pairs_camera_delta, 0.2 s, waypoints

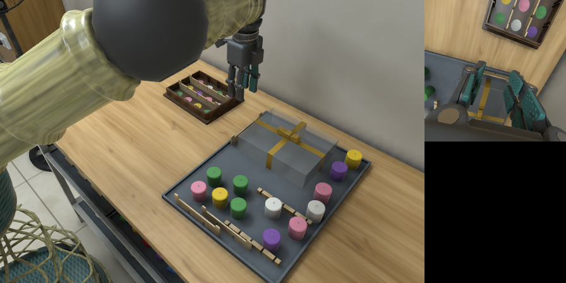R 83 -147 918, 2 72 69, 69 -51 51, 44. Base. Camera 675, -3 -72 -69

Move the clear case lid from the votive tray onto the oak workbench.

position x=+38 y=+26 z=-28 rotation rx=-0.3 ry=-0.1 rz=-0.6 | base forward=+0 left=+0 turn_left=+0.0
